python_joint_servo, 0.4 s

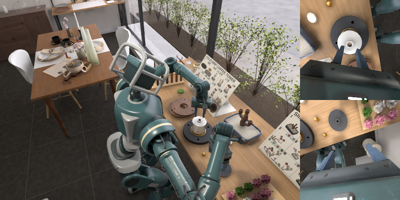R joints 100 95 -74 133 -72 109 48, 268 -370 216, 0 0 -100, -12 -99 0, 97. L joints 99 10 -91 95 -79 87 -41, 394 -47 159, -3 -6 -100, -81 58 -1, 36. Torso joints 279. Base. Camera -167 -745 1053, 25 71 -66, 92 -38 -7
right.servo_j([1.747, 1.651, -1.290, 2.317, -1.264, 1.908, 0.840])
right.gripper.move(0.097)
left.servo_j([1.730, 0.175, -1.580, 1.660, -1.379, 1.514, -0.712])
left.gripper.move(0.036)
torso.move(0.279)
base.move(0.000, 0.000, 0.000)

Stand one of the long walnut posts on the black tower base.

right.servo_j([1.747, 1.651, -1.289, 2.317, -1.263, 1.909, 0.841])
left.servo_j([1.770, 0.400, -1.561, 1.739, -1.346, 1.571, -0.647])
